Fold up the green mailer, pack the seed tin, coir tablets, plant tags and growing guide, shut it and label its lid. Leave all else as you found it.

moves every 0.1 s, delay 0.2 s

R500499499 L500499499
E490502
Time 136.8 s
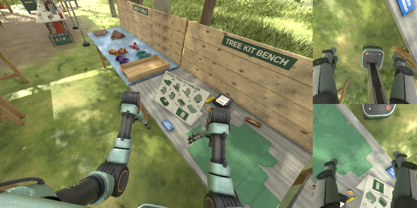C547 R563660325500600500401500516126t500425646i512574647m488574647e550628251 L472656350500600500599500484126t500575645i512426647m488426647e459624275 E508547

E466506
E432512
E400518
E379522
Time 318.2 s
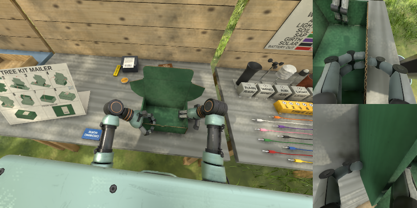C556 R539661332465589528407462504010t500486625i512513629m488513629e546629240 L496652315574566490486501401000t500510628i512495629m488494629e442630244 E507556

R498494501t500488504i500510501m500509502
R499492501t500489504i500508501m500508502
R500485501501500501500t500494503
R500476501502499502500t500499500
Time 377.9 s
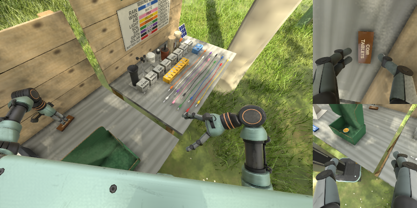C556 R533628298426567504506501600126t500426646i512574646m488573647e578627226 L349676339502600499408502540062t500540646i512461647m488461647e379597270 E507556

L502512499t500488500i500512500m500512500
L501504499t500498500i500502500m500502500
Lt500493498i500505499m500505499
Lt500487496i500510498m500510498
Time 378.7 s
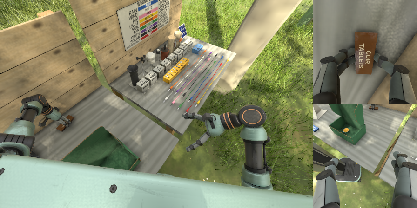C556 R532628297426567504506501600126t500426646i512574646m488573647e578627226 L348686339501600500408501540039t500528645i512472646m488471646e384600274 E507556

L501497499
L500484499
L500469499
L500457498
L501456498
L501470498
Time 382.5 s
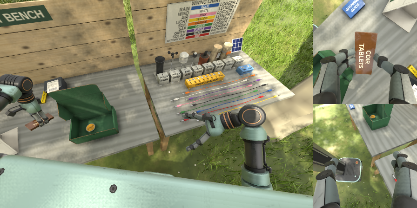C556 R532628298426567504506501600126t500426646i512574646m488573647e575627225 L344647325476594477415491552039t500528645i512472646m488472646e364581263 E507556

B499488512
hold
hold
hold
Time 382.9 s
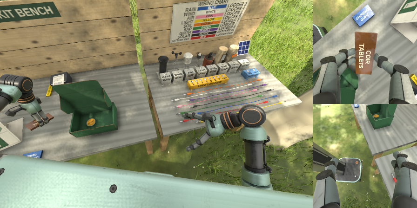C556 R532628298426567504506501600126t500426646i512574646m488573647e577627226 L344647325476594477415491552039t500528645i512472646m488472646e366580261 E507556

hold
hold
L506498498500498499500
L525502495500489495500
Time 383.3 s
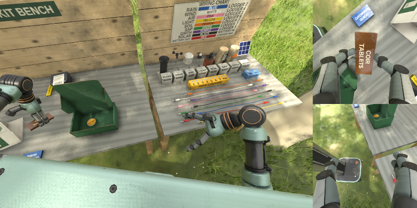C556 R533628297426568504506501600126t500426646i512574646m488573647e579627226 L344648325476594477415491552039t500528645i512472646m488472646e367580260 E507556

L545507491500479490500
L558507488499473488500
L560506487497473489500
L559507489496476492500
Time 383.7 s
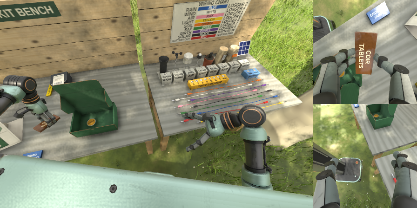C556 R533628297426567504506501600126t500426646i512574646m488573647e578627226 L356650323490596473406499534039t500528645i512472646m488472646e367582260 E507556

L559510491497478496500
L557512498501481501500
L557513505505483504500
L558511513510483507500
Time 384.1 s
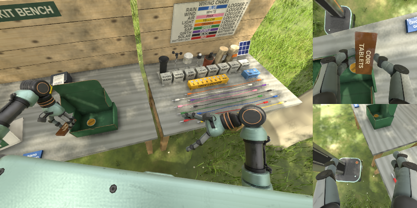C556 R533628298426567504506501600126t500426646i512574646m488573647e578627226 L381654318507595469400508501039t500528645i512472646m488472646e369587258 E507556

L558507518513483508500
L555500523516482507500
L547496526516482505500
L529498532512487503500
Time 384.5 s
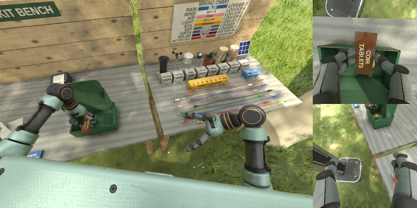C556 R533628298426567504506501600126t500426646i512574646m488573647e578627226 L404658324504599485403500477039t500528645i512472646m488472646e379602256 E507556

L513504536507492501500
L501516532
L497527523
L497536512
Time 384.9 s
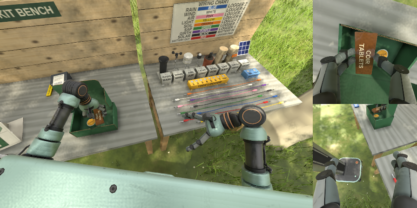C556 R532628298426567504506501600126t500426646i512574646m488573647e578627226 L415659338502600500408502461039t500528645i512472646m488472646e394615261 E507556

L498539503
L499539499
L500536499
L500526500
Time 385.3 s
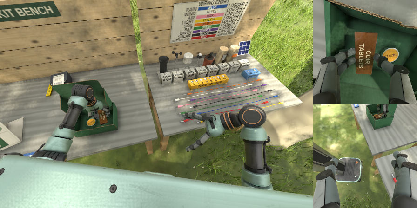C556 R532628297426567504506501600126t500426646i512574646m488573647e578627225 L414674343502600500408502461039t500528645i512472646m488472646e403619264 E507556

L500519499
L500509499
hold
L500499499
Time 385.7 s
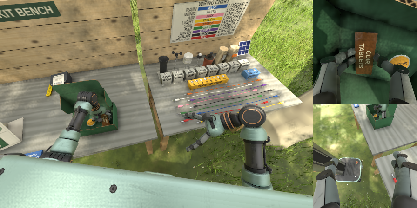C556 R532628297426567504506501600126t500426646i512574646m488573647e578627225 L414685343502600500408502462039t500528645i512472646m488472646e407621264 E507556

hold
L500499499500500501500t500488497i500510497m500510497
Lt500496499i500504499m500504499
Lt500501500i500499500m500499500
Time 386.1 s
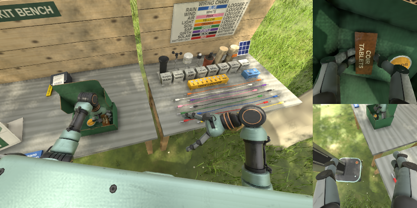C556 R532628297426567504506501600126t500426646i512574646m488573647e578627226 L414685343502600500408502462039t500528645i512472646m488472646e408621264 E507556

Lt500502500i500498500m500498500
Lt500503500i500497500m500497500
Lt500503500i500496500m500496500
Lt500505500i500496500m500496500
hold
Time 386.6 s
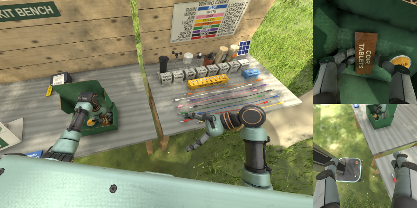C556 R532628297426567504506501600126t500426646i512574646m488573647e578627226 L414685343501600500408501462044t500531645i512469646m488469646e408621264 E507556

Li500498500
hold
hold
hold
hold
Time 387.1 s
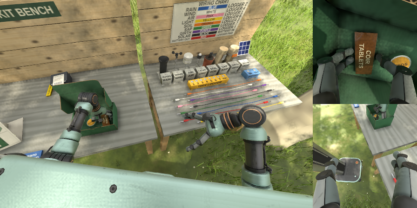C556 R532628297426567504506501600126t500426646i512574646m488573647e578627226 L414685343501600500408501462053t500536645i512465646m488466646e408621264 E507556

hold
L501497499
L501486499
L500472499
L500454498
L501443494
L504446483
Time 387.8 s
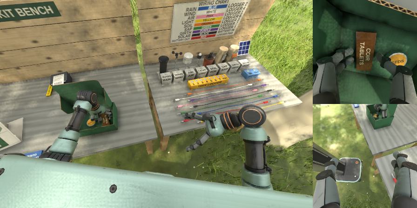C556 R532628297426567504506501600126t500426646i512574646m488573647e578627226 L414680343501600500408501462053t500536645i512465646m488466646e406620263 E507556

L504458470t500497500i500503500m500503500
L493478462497505500500t500496500
L477493462493510501500t500497500
L458503469490515501500t500495499i500504499m500504499
